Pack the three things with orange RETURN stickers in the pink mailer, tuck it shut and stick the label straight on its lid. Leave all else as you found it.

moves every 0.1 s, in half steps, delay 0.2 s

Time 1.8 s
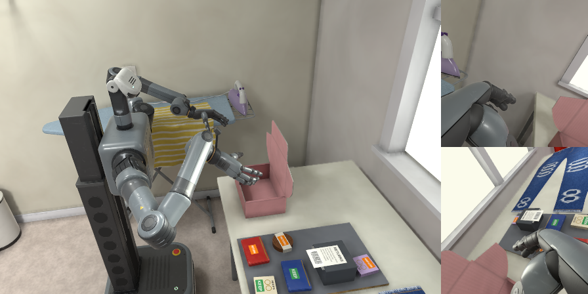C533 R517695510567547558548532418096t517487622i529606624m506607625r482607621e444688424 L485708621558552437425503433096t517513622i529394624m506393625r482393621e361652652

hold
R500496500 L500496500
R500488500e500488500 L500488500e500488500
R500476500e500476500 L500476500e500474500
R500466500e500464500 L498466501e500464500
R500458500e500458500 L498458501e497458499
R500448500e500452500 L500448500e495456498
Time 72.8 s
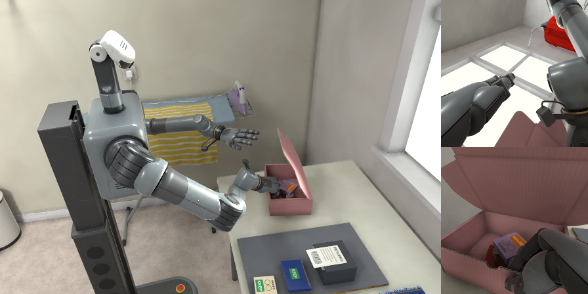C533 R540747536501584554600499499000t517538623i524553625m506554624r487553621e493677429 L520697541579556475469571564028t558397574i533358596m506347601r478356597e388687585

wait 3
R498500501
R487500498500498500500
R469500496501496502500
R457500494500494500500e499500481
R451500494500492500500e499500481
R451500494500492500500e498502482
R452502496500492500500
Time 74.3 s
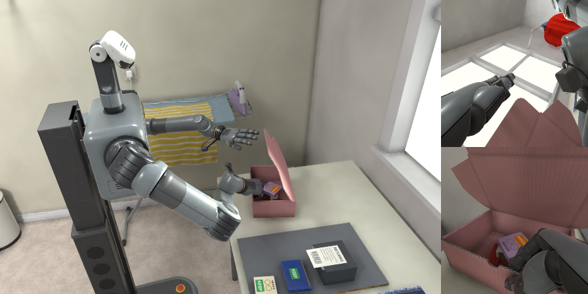C533 R520747534495584554600500509000t517539623i524554625m506553624r487552621e492679421 L520697541579556475469571564028t558397574i533358596m506347601r478356597e388687585

R463502497501492502500
R476502498
hold
hold
R500502500
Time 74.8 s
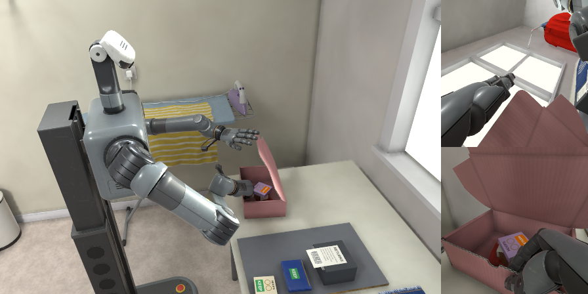C533 R511747533492584554599500514000t517539623i524554625m506553624r487551621e490679418 L520697541579556475469571564028t558397574i533358596m506347601r478356597e388687585

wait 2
L510510498500504500500
L524522496498508501500
L530526493496508501500
L525528493496508501500
L509528497
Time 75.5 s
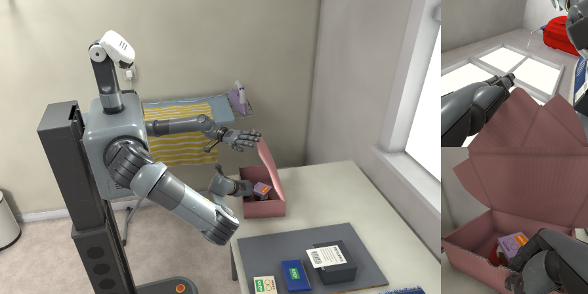C533 R511747533492584554599500514000t517539623i524554625m506553624r487551621e490679418 L523700541578556472471571564028t558397574i533358596m506347601r478356597e391689584

L493526498499502498500
L487526500
Rt501514494i499489495m500499499r500499500 L489524500499500496500
L494522500
L500520500499500498500
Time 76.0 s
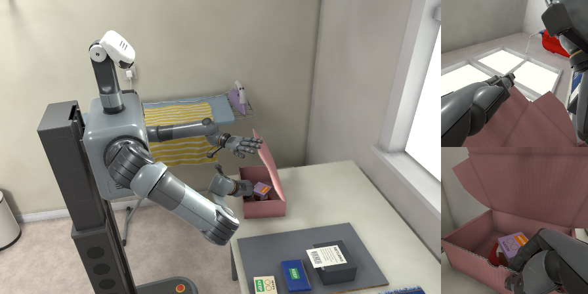C533 R511747533492584554599500514000t517539623i524554625m506553624r487551621e490679418 L523707540577555469474572564028t558397574i533358596m506347601r478356597e394694579

L504520501
L509520501m500502502
L509516501m500502503
hold
hold
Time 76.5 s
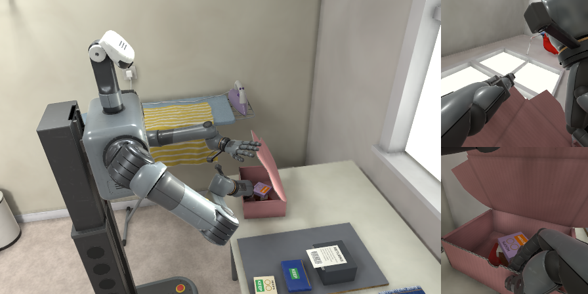C533 R511747533492584554599500514000t517539623i524554625m506554623r487552621e490679418 L523711539579553468476574563030t558397574i533358596m506343596r478354594e394697574

L494514502502500506500m500505507e494490513
L484520502503500508500m500506508r500503504
L481524501503498509500m500507509
L483526500502498510500m500508510r500504505
L485526501r501505506
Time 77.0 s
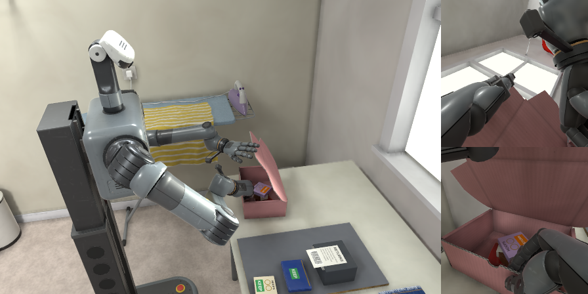C533 R511747533492584554599500514000t517539623i524554625m506554623r487552621e490679418 L521713539578554468476573564031t558397574i533358596m506342595r478353594e392696574

L490528502m500509511r501506507
L496530501503498508500m500510512r501506507
Rt501513496i499488495m500499500r500497499 L503532503m500511512
L508532504m500511513r501506507
L512532504m500512513
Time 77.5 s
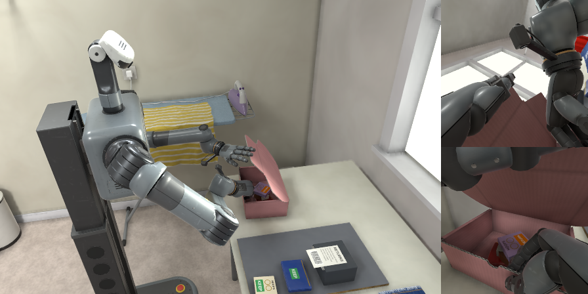C533 R511747532493584554599500514000t517539623i524554625m506554624r487553622e490679418 L516716539577555468475573563030t558397574i533358596m506343597r478355595e388696573

Lm500513514
Lm500515516r501507508
Lm500515515
Lm500516516r501507508
L513522506r501507508
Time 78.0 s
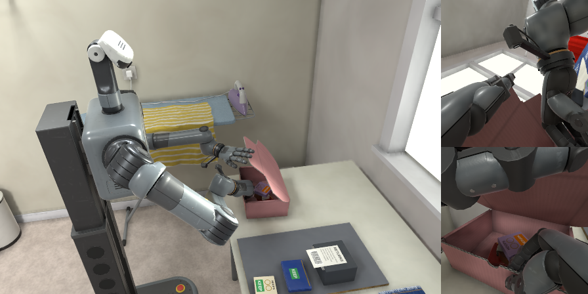C533 R511746532493584554599499514000t517540623i524554625m506555624r487553622e490679418 L516718539578553467477574563030t558397574i533358596m506344598r478355596e388697570

L517508506m500515515
L519492506504496511500m500515515
L523476504503496508500m500514513
L525468504r500503503e518480538
L525460499i500498499m500510509r500499500
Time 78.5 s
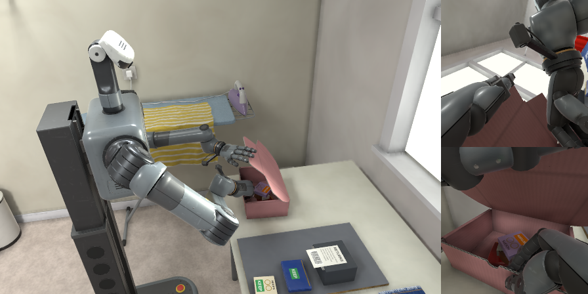C533 R511747532493584554599500514000t516539623i524554625m506555624r487553622e490679418 L518715539577554468476573564026t558397574i533359597m506350605r479360602e389697572

L522456496m500510508r499495495
R496502501500500500500 L521454492m500505504r499495494
L522456490m500496498r500497496
L530464493500500500500m500489491r500498497
L537476497499500498500i500500499m500489490
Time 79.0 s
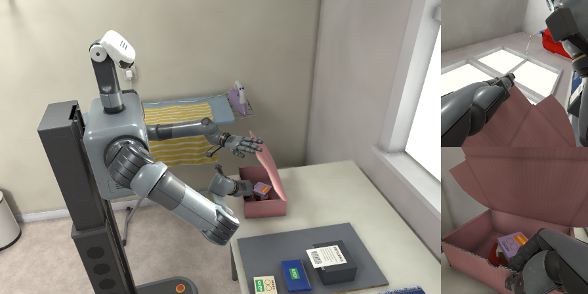C533 R511747533492584554599500514000t517539623i524554625m506554624r487552622e490679418 L524704538576556469473572564020t558397574i533357597m506363616r478358599e394692580

L539484501m500492492
L534488500501500497500m500493493
L520494501
hold
Li500500501m500499498
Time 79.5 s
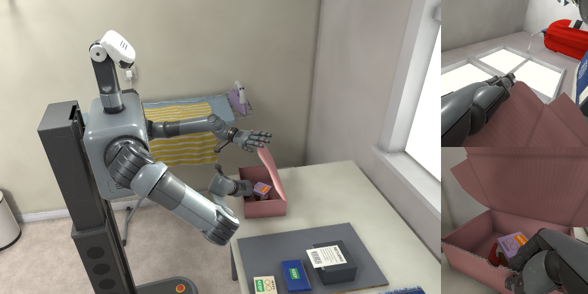C533 R511747533492584554599500514000t517539623i524554625m506554624r487552622e490679418 L533698538577555469474572564028t558397574i533357596m506348603r478356597e403691583

Lm500499498
Lt507504500i499506508m500502502
Lt510510505i499508509m500507507
Lt511511505i499507508m500514513
Lt513514506i499510509
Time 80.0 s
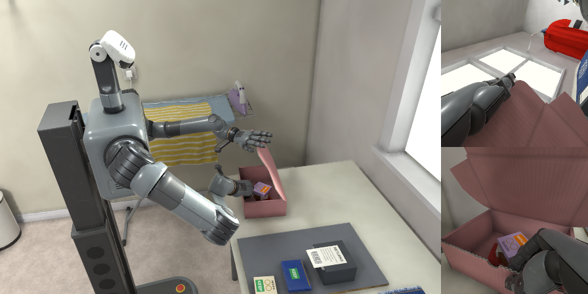C533 R511747533492584554599500514000t517539623i524554625m506554624r487552622e490679418 L533698538577555469474572564027t561399574i533360600m506350605r478356597e404691583

Lt513518508i499512510
Lt514520509i498513510
Lt512523510i498514509
Lt509525511i498514508
Lt505525511i498514507
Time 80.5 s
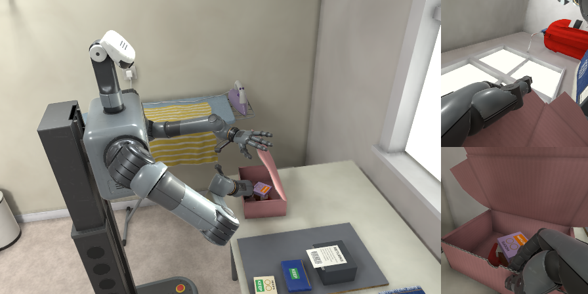C533 R511747533492584554599500514000t517539623i524554625m506554624r487552622e490679418 L533698538577555469474572564035t580422585i531377615m506366620r478356597e404691583

Lt502524511i498517507
Lt496518511i498518506
Lt492511510i498518505
Lt489507509i499515503
L502500499t488504509i499505501
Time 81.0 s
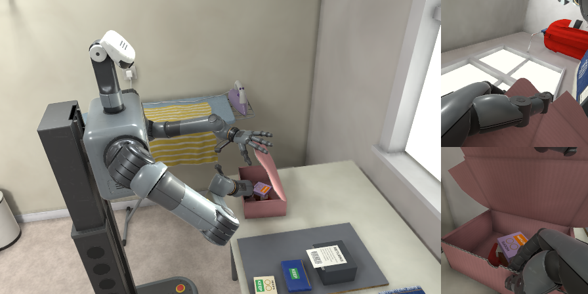C533 R511747533492584554599500514000t517539623i524554625m506554624r487552622e490679418 L533698538577555469474572564056t584456602i528401626m506366620r478356597e404691583

L504500501499500498500t487504508i501492498
L506502500499500496500t486503507i501488497
L506504500501500496500t486502507i501488497
L509504501501500496500t486501506
L509502501500500494500t485501505i500497499
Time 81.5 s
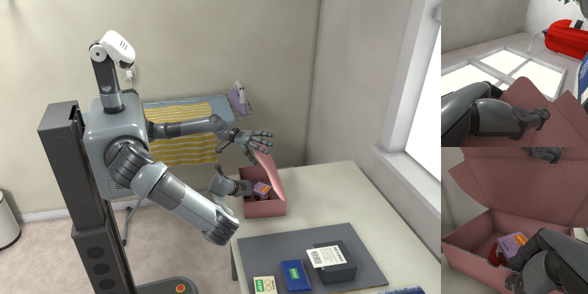C533 R511747533492584554599500514000t517539623i524554625m506554624r487552622e490679418 L534699538578554469475573564062t565463615i528402626m506366620r478356597e404692582

L509504501500500494500t485500504
L506504500501500496500t485500503m500497498
L506502500t485498502
Lt485496500i499505502m500498498
Ri499487495m500499500r500496498 Lt484498500i499508503m500501500
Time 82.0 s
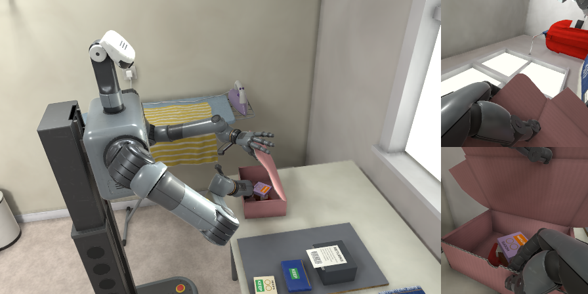C533 R511747533492584554599500514000t517539623i524554625m506554624r487552622e490679418 L536699538580550469479574564067t544464622i529397624m506365619r478356597e406695578

L503502501501500497500t484499499m500502501
Lt484498499m500506503
R500502500 Lt485497498i500499500m500507504
hold
hold
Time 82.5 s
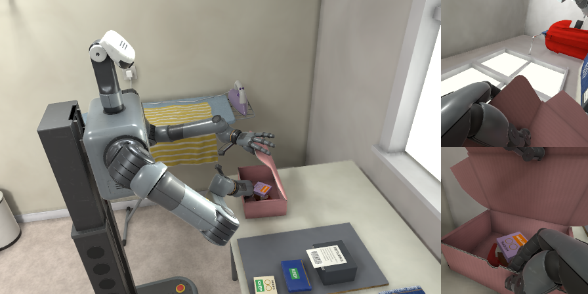C533 R511747533492584554599500514000t517539623i524553625m506554624r487552621e490679418 L536700538580551469479574564063t525466623i528404626m506368620r478356597e406695578

hold
L511496500501500496500
L522494501501500491500
L528492500501500491500
L530494500501500491500
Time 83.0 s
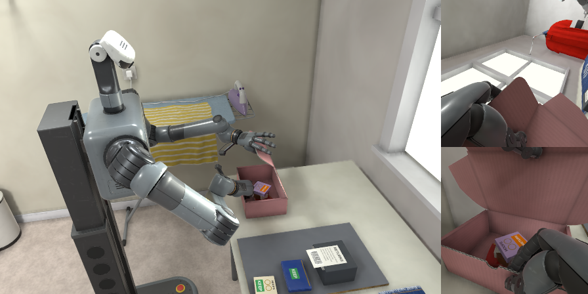C533 R511747533492584554599500515000t517539623i524553625m506554624r487552622e490679418 L538700538581550468479574564063t519466623i528401626m506372622r478356597e407695578

L530494500501498491500e526502490
L528494500501498491500e525502493
L528494500502500493500e527504488
L528494500502500493500e528506483
L530494500503500490500e528504483
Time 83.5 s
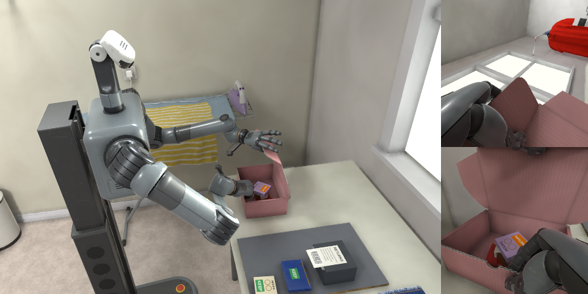C533 R511747533492584554599500515000t517539623i524553625m506554624r487552622e490679418 L545698538584544469484575564063t518466623i528401626m506372622r478356597e414696575

L528494500501500491500
L526492501501500491500
L523492500501500491500
L515494501
hold
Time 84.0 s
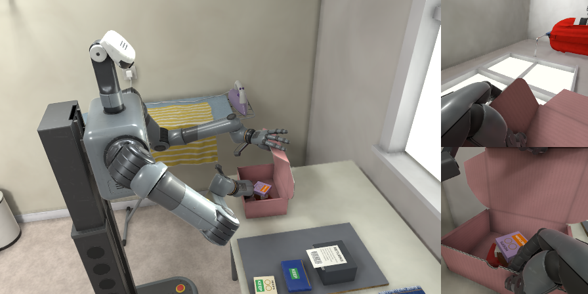C533 R511747533492584554599500514000t517539623i524553625m506554624r487552621e490679418 L553697539586540468488576564064t518467623i528401626m506372622r478356597e421697571

hold
hold
L497510499501498504500
L494520500501498508500
L492526501502498510500
L494530500502498512500t499497499i500495498m500504501
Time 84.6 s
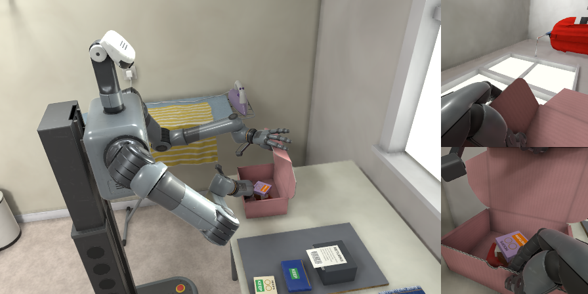C533 R511747533492584554599500514000t517539623i524553625m506554624r487552621e490679418 L554697539586540469488576564064t518467623i528401626m506372622r478356597e423697571

L496532499502500512500i501492497
L496530501502500510500t501501500i501492497m500504501
L498520501500500506500t501501499i501492497m500505501
L498512501i501492497m500505501
Li501492497m500505501
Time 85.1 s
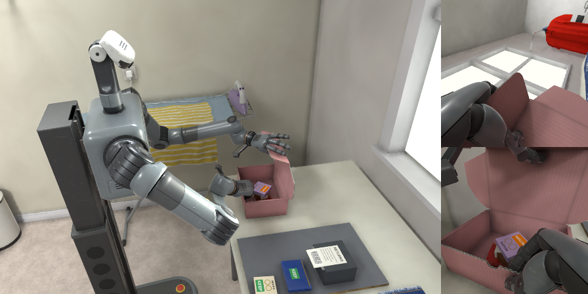C533 R511747533493584554599500514000t517539623i524553625m506554624r487552621e490679418 L552703539582549470479574564059t516462621i529397625m506376624r478356597e421696573

Li501493497m500505501
Lt508518504i501491496m500489494
Lt513533503i501492496m500482491
Lt514531502m500482491
Lt516519499i501493496m500483489
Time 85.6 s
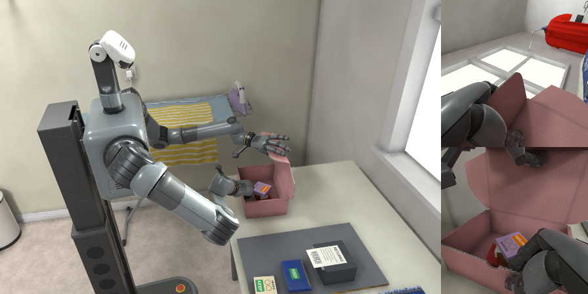C533 R511747533493584554599500514000t517539623i524553625m506554624r487552621e490679418 L552704539581550470479573564064t518465621i530388621m506382624r478356597e421696574

Lt518508497i501493495m500485488
Lt518502497i501493495m500487489
Lt518500496i501493495m500491492
Lt518499495i501493495m500495495
Lt517498492i501493495m500496497
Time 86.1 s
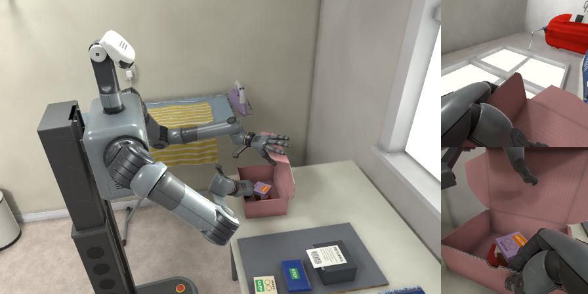C533 R511747533493584554599500514000t517539623i524553625m506554624r487552621e490679418 L552704539581550470479573564096t545496621i531378616m506353607r478356597e421696574

Lt518504491i501493495m500498498
Lt518504492i501493495
Lt518503491i501494495
Lt517502488i501494494
L503506501t515496488i501494494
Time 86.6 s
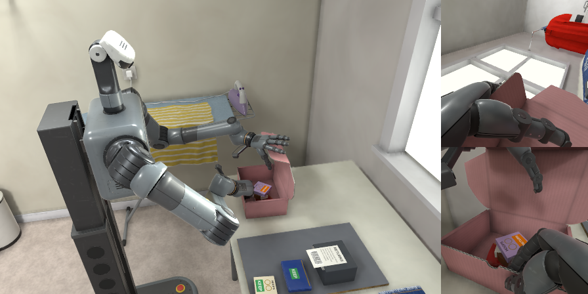C533 R511747533493584554599500514000t517539623i524553625m506554624r487552621e490679418 L552704539581550470479573564096t573499613i532370610m506347602r478356597e421696574

L504516501502500499500t514494488i501494494
L509526501503502497500t514495487i501494494
L509534501502504495500t514498485i501494494
L511536500502504493500t513497485i501494494
L510536503504504492500t511494485i501495494
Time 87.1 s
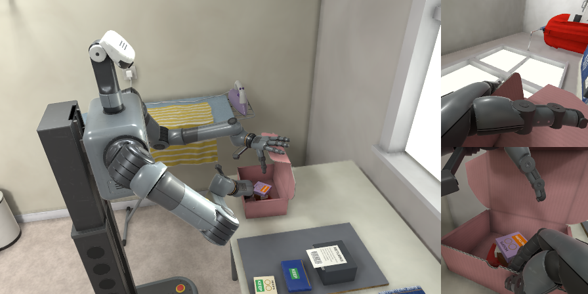C533 R511747533493584554599499514000t517539623i524553625m506554624r487552621e490679418 L552706539582549471480573566096t597495595i533363604m506347601r478356597e422696572

L510534503504504492500t509491485i501496494
L512532504504506494500t508491485
Rt501512496i499488495r500496498 L515530505506506494500t507497487i500496495
L515530505504506494500t505502491
L515530507503504497500
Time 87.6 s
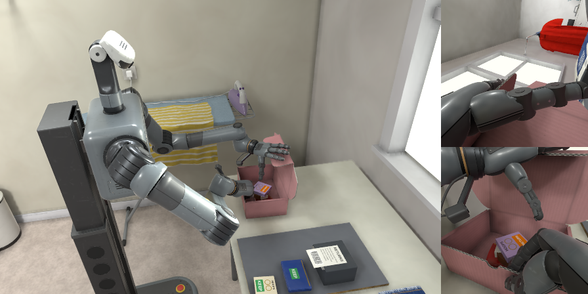C533 R511747533493584554599500514000t517539623i524553625m506554624r487552621e490679418 L555714539584545469487571569096t614487571i533359598m506347601r478356597e426698567

L515526507504504499500t500499499i500499498
L513522506504504499500t498493502
L508514505t496490503e516490503
Lt496490503i501495493e508494505
L501504502
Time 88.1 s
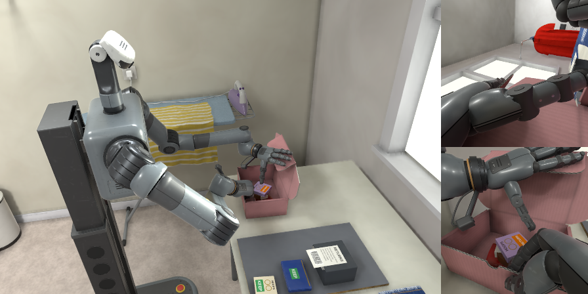C533 R511747533492584554599500514000t517539623i524553625m506554624r487552621e490679418 L559721541584544467492569572096t618485564i533356596m506347601r478356597e433696564

Li501495493
L498498501i500500499
L484490502499502504500i500503504
L468480501500502511500i499505507
L456472503500502517500i499504506
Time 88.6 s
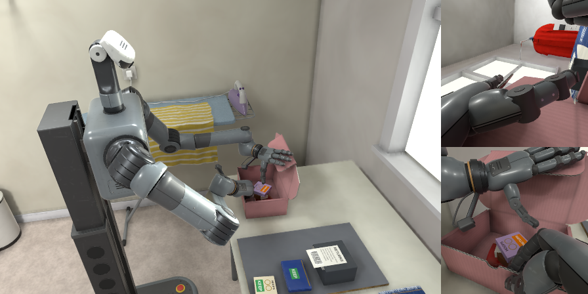C533 R511747533492584554599500514000t517539623i524553625m506554624r487552621e490679418 L559721541584544467492569572096t614475567i534352589m506347601r478356597e434696565

L451466505499502522500
Rr500497499 L449462506499502526500
L448456508498502530500i500501500e455464570
L452444515496498536500i500499499
L458434524493494539500i500500499
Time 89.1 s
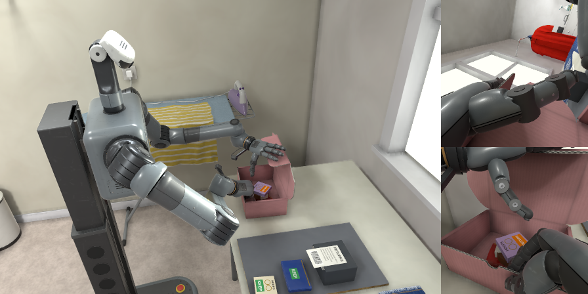C533 R511747533492584554599500514000t517539623i524553625m506554624r487552621e490679418 L547714542575557467481566572096t614475567i533357596m506347601r478356597e421694575

L467430533488490543500
L478432544482488545500i500501501
L489444553476486545500
L495458557472486544500
R499502498500496500500 L498464558470486545500
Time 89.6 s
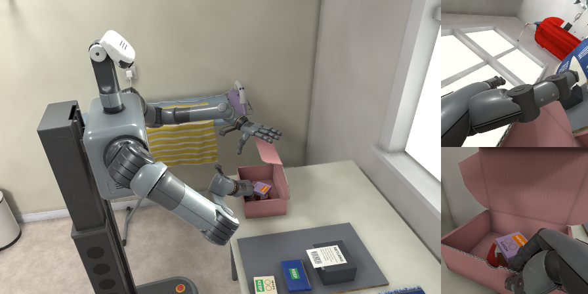C533 R511747533492584554599500514000t517538623i524553625m506554624r487552621e490679418 L536698550552578465453560564096t614475567i533357596m506347601r478356597e414678594

R498502494500492500500 L499464560470486545500
R497502491498490501500 L499464560472484544500
R497502491498490501500 L498466558472484544500e513458519
R497502491500490500500 L496478559472486544500e512464515
R497502491500488500500 L492492560472486544500e514474510
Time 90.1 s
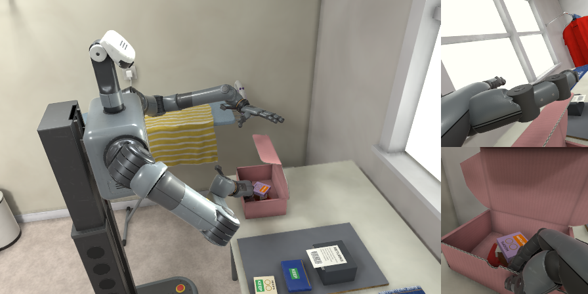C533 R510747532490584554598500519000t517538623i524553625m506554624r487552621e491678417 L534687565524582448422548540096t614475567i533357597m506347601r478356597e417668600

R499502492499490498500 L490510559472486544500e512484504
R500502494499492498500 L487522558472484544500e511488502
R501502496500496500500m500497499 L485530559472484544500e515492501
L485530559471486543500e518494498
L485530557471486543500
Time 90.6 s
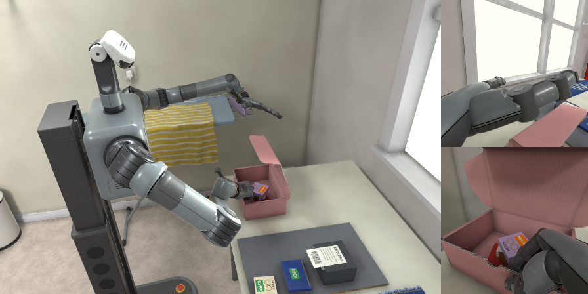C533 R509747530485584553596500528000t517538624i524553625m506554624r487551621e492676414 L531686580501570428403519518096t614475567i533357597m506347601r478356597e420661603

L484530555472486544500
L489534545472486544500
L493540532473486544500
L499542515478488538500
L503540503482490532500
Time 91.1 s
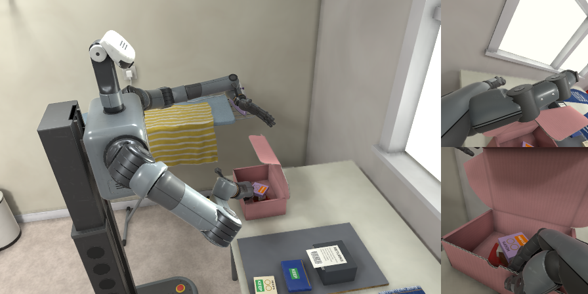C533 R509747530485584553596500528000t517538624i524553625m506553624r487551621e492676414 L526693595488544411402482504096t614475567i533357597m506347601r478356597e427660601

L506530498487492522500
L504520499490494514500
hold
L500502500499500503500
hold
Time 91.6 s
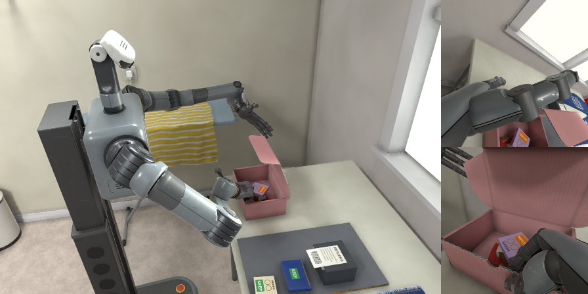C533 R509747530485584553596500528000t517538624i524553625m506553624r487551621e492676414 L526702596487524404410457501096t614475567i533357597m506347601r478356597e435662598

hold
Lt498486502
Lt486458505
Lt466438507
Lt449438506
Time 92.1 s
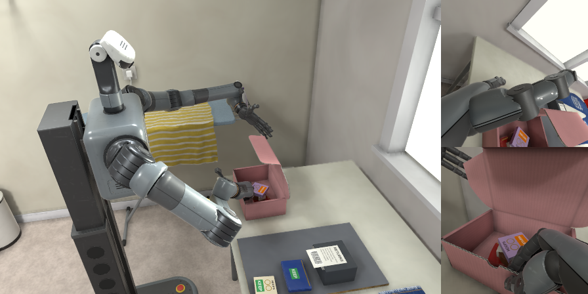C533 R509747530485584553596500528000t517538624i524553625m506553624r487551621e492676414 L526702596487524404410456501096t614469568i533357597m506347601r478356597e436662598

Lt457458503
Lt474481500
hold
Rm500499499r500499500 Lt493496500
hold
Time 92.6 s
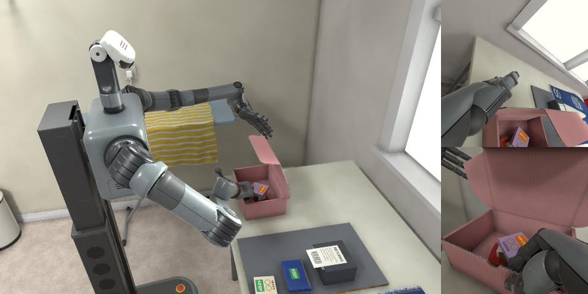C533 R509747530485584553596500528000t517538624i524553625m506553624r487551621e492676414 L526702596487524404410456501031t564400574i533357597m506347601r478356597e436662598

Rt501510497i499491496
Rt500503499i500497499m500499500r500500499
Rt500499500i500501500m500501500
Rt500499500i500501500r500502500
Rt500498500i500502500m500502500r500502500
Rt500498500i500502500m500503500r500503500
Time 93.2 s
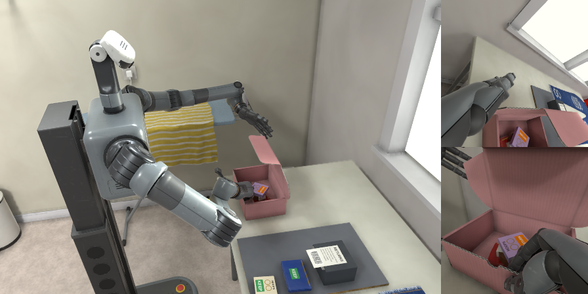C533 R509747530485584553596500528000t517537624i524554625m506553624r487551621e492676414 L526702596487524404410456501028t559397574i533357597m506347601r478356597e436662598

Rt500494500i501507500m500507501r499507500
Rt500490500i501512500m500512501r499512500
Rt500486500i501516500m500516501r499516500
Rt500483500i502517500m500516500r498518500
Rt500482500i502518500m500517500r498519500
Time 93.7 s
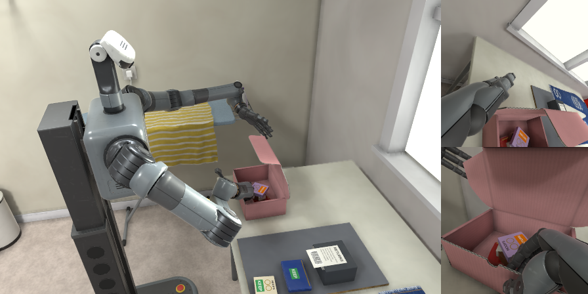C533 R509747530485584552596500528013t517531624i525561625m506561625r486558621e492676414 L526702596487524404410456501028t559397574i533357597m506347601r478356597e436662598

Rt500481500i502518500m500518500r498520500
Rm500514500r499515500
hold
hold
hold
